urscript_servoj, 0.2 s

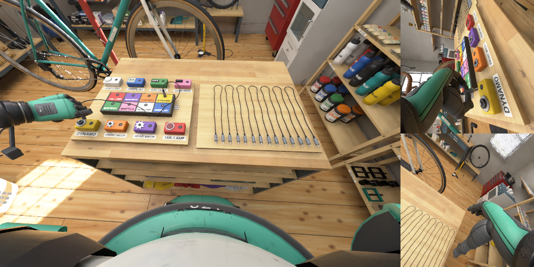R joints 119 52 -75 80 -99 92 -154, 573 -300 430, 0 0 -100, 100 0 0, 96, tips 15 -12 123, 21 106 124, 4 106 125, -13 107 122, -28 104 102. L joints 76 108 -94 109 148 -31 -124, 418 456 80, 58 14 -80, -33 94 -8, 1, tips 18 -35 106, 19 -56 108, 6 -45 63, -10 -43 56, -22 -42 51. Torso joints 254. Base. Head 3 53. Camera 121 4 471, 51 3 -86, 5 -100 -1
servoj([2.0808, 0.9114, -1.3166, 1.3913, -1.7289, 1.6006, -2.6851]) # right
rq_move(0) # right
set_thumb([0.015, -0.012, 0.123]) # right
set_index([0.021, 0.106, 0.124]) # right
set_middle([0.004, 0.106, 0.125]) # right
set_ring([-0.013, 0.107, 0.122]) # right
set_little([-0.028, 0.104, 0.102]) # right
servoj([1.3218, 1.8922, -1.6401, 1.9072, 2.5816, -0.5402, -2.1723]) # left
rq_move(252) # left
set_thumb([0.018, -0.035, 0.106]) # left
set_index([0.019, -0.056, 0.108]) # left
set_middle([0.006, -0.045, 0.063]) # left
set_ring([-0.010, -0.043, 0.056]) # left
set_little([-0.022, -0.042, 0.051]) # left
set_torso([0.254])
set_base([0.000, 0.000, 0.0000])
set_head([0.0507, 0.9198])

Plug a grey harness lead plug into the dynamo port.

servoj([2.0805, 0.9106, -1.3169, 1.3903, -1.7291, 1.6003, -2.6854]) # right
servoj([1.4032, 1.9041, -1.7571, 1.9331, 2.6678, -0.4606, -2.3492]) # left
rq_move(255) # left
set_thumb([0.018, -0.042, 0.103]) # left
set_index([0.019, -0.049, 0.104]) # left
set_middle([0.006, -0.046, 0.063]) # left
set_little([-0.021, -0.042, 0.051]) # left
set_base([0.000, 0.000, 0.0002])
